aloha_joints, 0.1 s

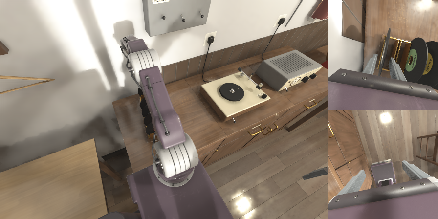R joints -12 34 83 0 63 12, 477 -98 218, 0 0 -100, 0 -100 0, 110. L joints 88 55 56 14 70 -102, 139 681 162, 23 -3 -97, -15 -99 0, 36. Torso joints 777. Camera -29 69 779, 24 53 -82, 91 -41 0
[1.532, 0.964, 0.985, 0.244, 1.222, -1.772, 0.33, -0.207, 0.588, 1.451, 0.000, 1.103, 0.207, 1.00, 0.777]

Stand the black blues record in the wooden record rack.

[1.547, 0.936, 0.926, 0.236, 1.311, -1.764, 0.33, -0.207, 0.588, 1.452, 0.000, 1.103, 0.207, 1.00, 0.777]
